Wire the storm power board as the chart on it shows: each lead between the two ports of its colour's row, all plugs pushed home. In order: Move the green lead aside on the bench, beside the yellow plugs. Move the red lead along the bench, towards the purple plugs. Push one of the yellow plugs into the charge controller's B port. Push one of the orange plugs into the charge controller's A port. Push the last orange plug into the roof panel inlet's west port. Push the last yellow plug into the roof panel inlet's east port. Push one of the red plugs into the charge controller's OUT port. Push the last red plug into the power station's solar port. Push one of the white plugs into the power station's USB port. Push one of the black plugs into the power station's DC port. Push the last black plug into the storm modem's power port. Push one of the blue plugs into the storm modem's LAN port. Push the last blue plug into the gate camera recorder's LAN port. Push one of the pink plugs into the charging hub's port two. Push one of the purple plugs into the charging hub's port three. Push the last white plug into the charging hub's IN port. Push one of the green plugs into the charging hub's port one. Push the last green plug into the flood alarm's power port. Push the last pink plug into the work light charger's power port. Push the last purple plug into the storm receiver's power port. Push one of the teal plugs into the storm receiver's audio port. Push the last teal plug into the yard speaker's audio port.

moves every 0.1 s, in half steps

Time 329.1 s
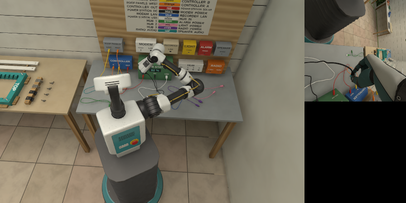C553 R488757509493588547423525441000t514537624i516558625m507545563r490543556l478542551e563741461

R470464592524544525500
R458502602521540529500
R457532606519538528500
R461548606517540526500
R471554606518542522500
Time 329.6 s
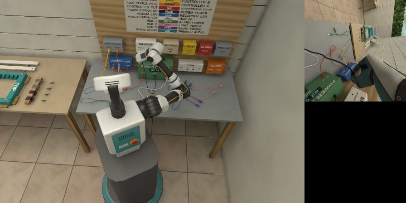C553 R480755536496577564403512480000t514537624i517558625m507545563r490543556l478542551e544765469

R477554606519544520500
R484548601517540516500
R488538595515530509500
R492524584509518504500
R494514572506508501500
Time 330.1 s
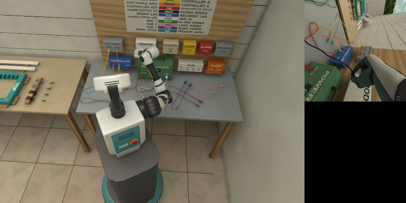C553 R477764560506570571400500508000t514537624i517558625m507545563r490543556l478542551e519780471

R497506548
R498502522
R497500504t503515494
Rt503510496i501491497l500500499
Rt503506498i500495498
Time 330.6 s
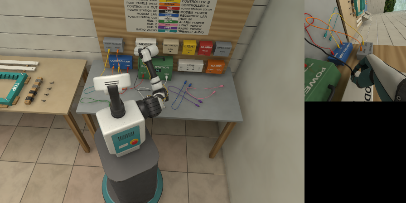C553 R477766568507569572401500510000t514537624i517558625m507545563r490543556l478542551e514779474

Rt502506498
Rl500500501
Rt500506498m500500501r500499501
hold
hold
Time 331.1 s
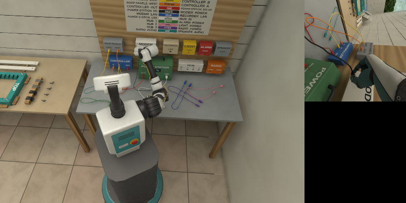C553 R477766568507569572401500510000t516537623i516559625m507545563r490543557l478542551e514779474

hold
R501496496
R501494496
hold
hold
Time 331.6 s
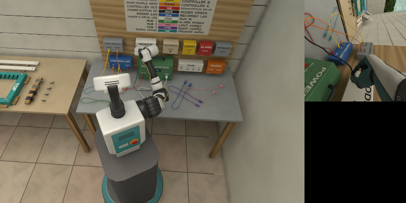C553 R477766568507569572401500510000t515537623i516560625m507545563r490543557l478542552e515779474

hold
hold
hold
hold
hold
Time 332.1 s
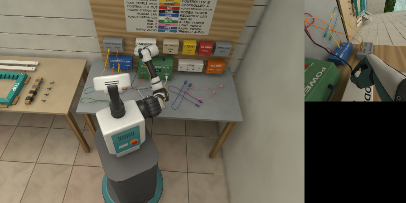C553 R477766568507569572401500510000t515537623i516560625m507545563r490543557l478542552e515779474

hold
hold
R500498510500490500500
R502500521500480500500
R504498521500482500500
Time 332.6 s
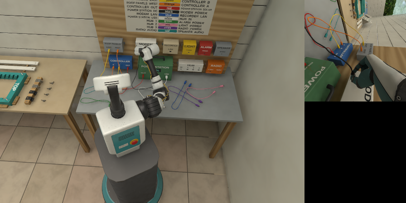C553 R477766570503569573400500504000t515537623i516560625m507545563r490543557l478542552e516777475

R502496511
R500496502
R498496500
R498496502
R499496506t499505498l501500500
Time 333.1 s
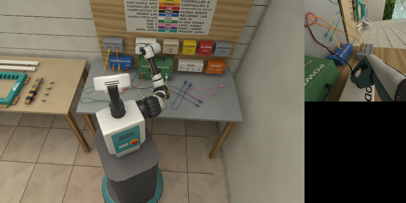C553 R477766573500569573400500500000t515537623i516560625m507545563r490543557l478542552e516775476

R501496506500498500500
R500496508500496500500
R502496509500496500500t500506499
R500496508500496500500t500508498i501492498
R501496506t500509497i501490497r500501499
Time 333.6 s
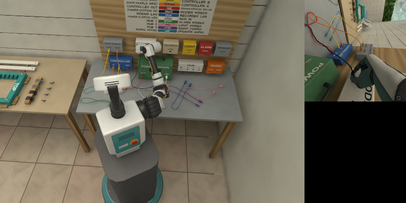C553 R477766574498569572400500498000t515536623i516559625m507545563r490543557l478542552e515773478

Rt500511496i502489496m499500499
Rt500512496i502487496l500500499
Rt500514495i502485495
hold
R499498504t501522491i504477490m500500501
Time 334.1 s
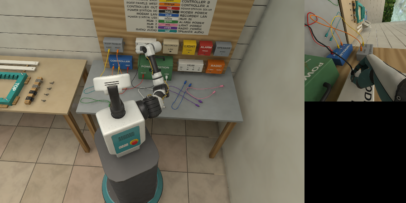C553 R477766575497569572400500497000t515537623i516559625m506545562r490543556l478542551e515773478

R499498506500498500500t502528487i505472486
R500498510i506472486
R500498512m500501500
R499500516500498498500t502528487i505471486
R500500520
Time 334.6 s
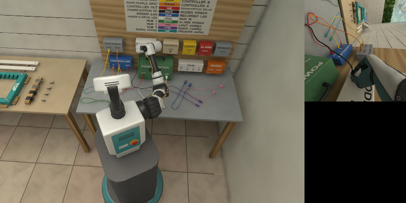C553 R477766576496569572400499495000t516538623i516558625m506545563r490543556l478542551e514772479

R500500520
R501502516500500500500
hold
hold
Rt500526487i506470484
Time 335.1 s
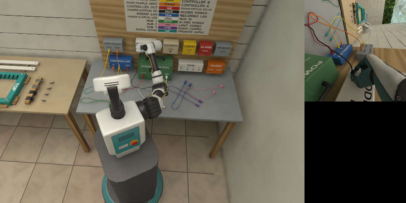C553 R477766577496570571400500494000t517539623i516559625m506545563r490543556l478542551e514771480

hold
hold
hold
R498500502500500500500
hold
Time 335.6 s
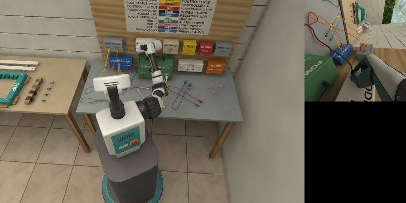C553 R477766577495570571400500494000t517538623i516559625m506545563r490543556l478542551e514771480

Rt499527487i506470485
hold
R496496499500500500500
hold
R498498500
hold
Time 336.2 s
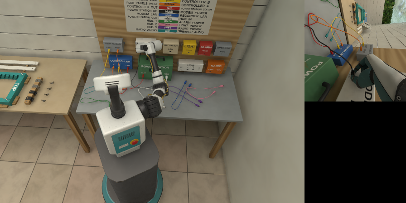C553 R477766577495570571400499494000t516538623i516559625m506545563r490543556l478542551e514771480

hold
R498496498
hold
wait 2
Rt500518493i504479491
Rt500504499i501495499
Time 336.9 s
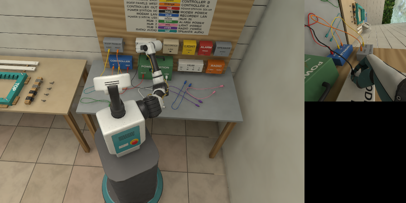C553 R477766576495570571400499494000t515538623i516559625m506545563r490543556l478542551e514771480

Rt500499500i499501500
Rt500497500i499504500
Rt499493500i499506500m500500501r500499501l500500501
Rt499492501i499506500m500498504r500498503l500499503
Ri499503500m500497506r500497505l501497504
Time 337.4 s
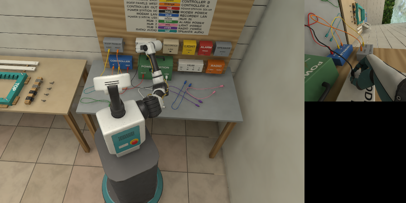C553 R477766577495570571400499494008t515531624i516565625m506545564r490542557l478541552e514771480

Rm500500505r500498506l500499504
R498492491t500497500i500501500m500500503l500499502
R498482481502502498500m500500502l500500502
R499470463m500500502r500500502
R502458439500502498500m500500502r500500502l501500502
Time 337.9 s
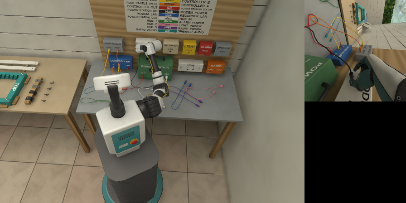C553 R477763574496570572400500495014t515526624i515567625m506543570r490540563l478539556e516772479

R509454420496502499500m500500502r500500502
R529458414488502498500m500500502r500500502l500500502
R551468424483504495500m500500502l500500502
R568478446479506494500m500500502
R572486467478508496500m500500502
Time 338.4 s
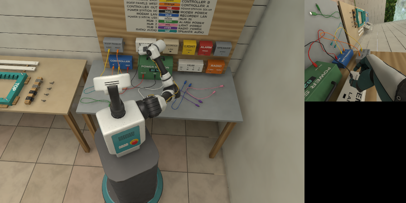C553 R486755556501576565400503498014t515526624i515568626m506543573r490540566l478539559e535768473

R565488482482508499500
R549490489486508499500
R526492493492504498500
hold
R498496498
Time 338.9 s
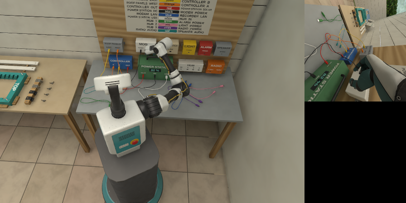C553 R497754553505582557400504502014t515526624i515568626m506543574r490540566l478539559e546760471

hold
hold
B499498493
B498495477
B496491459
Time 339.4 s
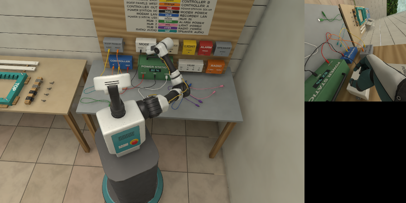C553 R501754552506582557400505504014t515526624i515568626m506543574r490540566l478539559e549760469

B494488445
B493486441
B494487445
B496490457
B498495476
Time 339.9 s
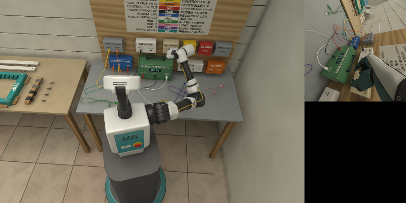C553 R539755540516582555403504523014t515526624i515568626m506543574r490540566l478539559e568760450

hold
hold
hold
hold
hold
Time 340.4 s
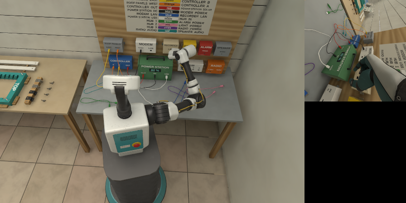C553 R540754540517582554403505524014t515526624i515568626m506543574r490540566l478539559e569760449

hold
hold
hold
hold
hold
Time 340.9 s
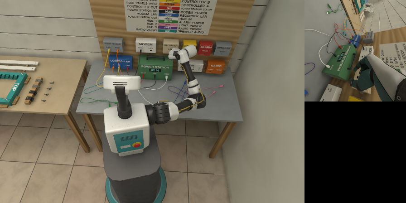C553 R540754540517582554403504524014t515526624i515568626m506543574r490540566l478539559e569760449

R516520504496502500500
R536544509494504500500
R558570514490506500500
R569582516490508500500
R577592516490508500500
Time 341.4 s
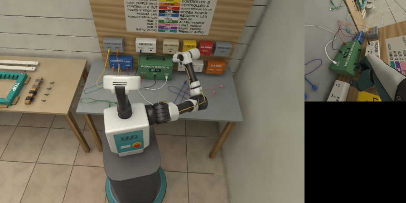C553 R549765542518585550404505527014t515526624i515568626m506543574r490540566l478539559e572760446

R579600516490510502500
R575604516494512504500
R569608518496512504500
R559612526502514506500
R543614537506514506500
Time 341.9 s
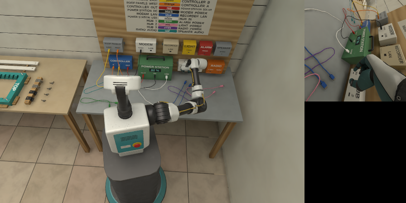C553 R569794547519588543407503536014t515526624i515568626m506543574r490540566l478539559e570765444

R525610539508514506500
R509598538508512504500
R501582526508508502500
R494564514506504500500
R494536502
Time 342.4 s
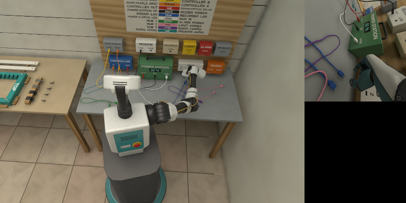C553 R573817555520587545410497544014t515526624i515568626m506543574r490540566l478539559e559772450

hold
R498496498
hold
hold
hold
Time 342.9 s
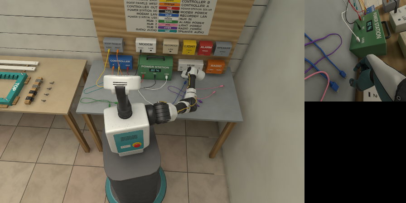C553 R573821556520586546410497544014t515526624i515568626m506543574r490540566l478539559e558773451

R498504496508502496500
R496510496514504494500
R496516492518504491500
R496514494520504489500
R498520494520502489500
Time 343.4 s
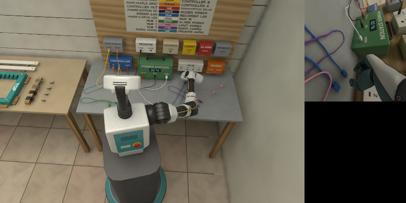C553 R573824556526580554411498546014t515526624i515568626m506543574r490540566l478539559e560777444

R496520496520502491500
R496522494520500491500
R496522494520500489500
R498526494518500489500
R498528496518502489500
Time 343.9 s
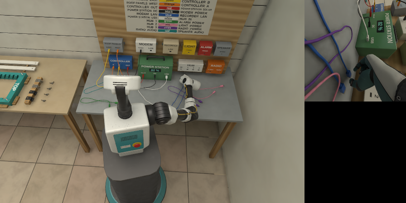C553 R572830556533567566411497546014t515526624i515568626m506543574r490540566l478539559e560782438

R496524496
R496518496506500498500
R498506498
hold
Rt502500501
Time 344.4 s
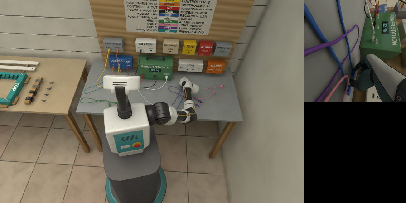C553 R572834555535562570412497547014t513526624i515568626m506543574r490540566l478539559e558784437

Rt502504501i500495500
hold
Rt502506500i500494500
Rt502507500i501494500
Rt502507500i501494500
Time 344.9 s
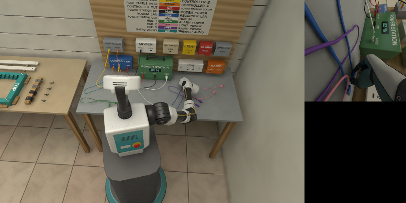C553 R572834556535562570412497547005t514532625i515562626m506543574r490540566l478539559e558784437

R496500498498500500500t502507500i501493500
Rt501507499i501492499
Rt502508497i502491497
Rt502514495i502486494m500500497r500500497l500500498
Rt503519493i504480492l501500497
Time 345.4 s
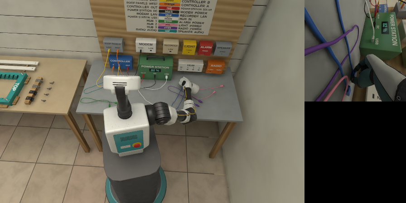C553 R572834556535563570412497547001t514535624i515560626m506543573r490540564l478539558e558784437

Rm500500497
Rm500500497r500500497l501501498
Rm500500497l501501498
Rm500500497r500500497l500500498
Rm500500497r500500497l500500498
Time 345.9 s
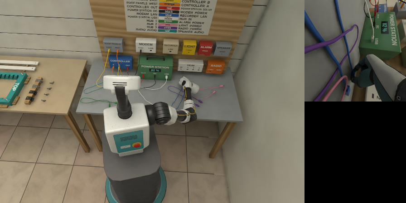C553 R572833556535562570412497547001t514536624i517560626m507543569r491540561l479540555e558784437

hold
R500502494t503517494m500500497r500501497l500501498
R498496494
R498486496
R500478500m500501498r499501499l500501499
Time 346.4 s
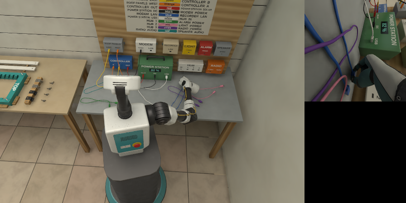C553 R572832556535563569412497547001t514536624i518559626m507543565r491541557l479541552e559784436

R504470506t503515495i500483494r499501499l500501499
R506464514t502509497i499488496m500501498l500501499
R506462516t503508498i500490497r500501499
R504472512t502508498
Rm500500501r500501500
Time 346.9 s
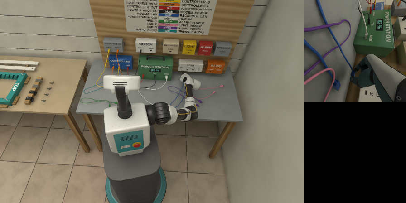C553 R574826559535563569412497547003t515534625i516559626m507545563r490542556l478542551e560781439

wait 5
R496496498
hold
hold
hold
R498494496
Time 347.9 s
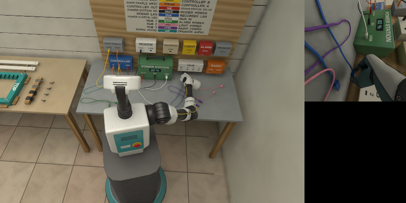C553 R574826559535563569412497547003t515534625i516559626m507545563r490543556l478542551e559781439

Rt500510497
R498482494500498500500
R496462486498494500500
R491438478494488500500
R487420472492486502500
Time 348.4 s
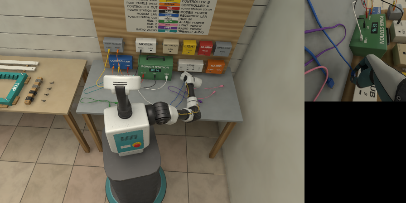C553 R573818556531565570409498542003t514534625i516559626m507545563r490543556l478542551e564779437

R483406471490484502500t501511497i502489496
R481396469490484500500t501513496i502487495
R481392471490486498500t501515495i502485494m500500499
R483392475490488498500t502516494i502484494
R483390479490490498500t503518494i503483494
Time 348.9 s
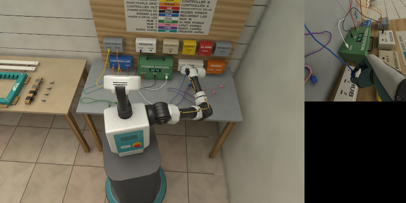C553 R569794549523570567405502531002t514535624i516559626m507545563r490543556l478542551e577764432

R483392481492490498500i503482493r500501499
R483390483496492496500t502518494
R483392483496494496500t502516495i503483494
R484390485498496498500t501511496i502488496
R486390486t501509497i501491497
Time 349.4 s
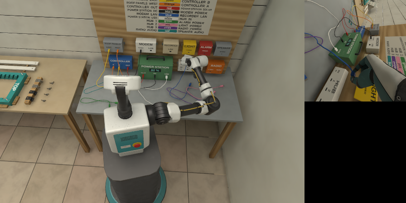C553 R565770546522572566404505526002t514535624i516559626m507545563r490543556l478542551e584747432

R486390488504498500500i501491497
R486394490508498500500m500500501r500500501
R486394494512498502500
R486392496516500504500
R486392496518500503500
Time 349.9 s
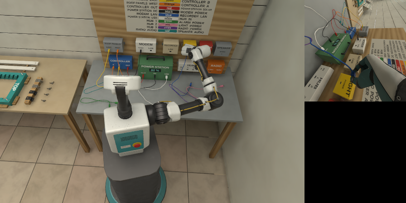C553 R562741544520566572403502525003t514534624i516559626m507545563r490543557l478542551e586737433

R488394496518500503500
R488398496518498505500
R488408496518500505500
R488420496518500505500
R490434494516500504500
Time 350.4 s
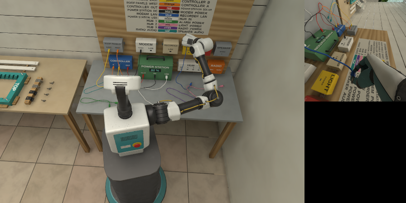C553 R559718544517555582403494525002t514534624i516559626m507545563r490543557l478542551e586735435

R494452496510500502500
R496474496
hold
hold
hold
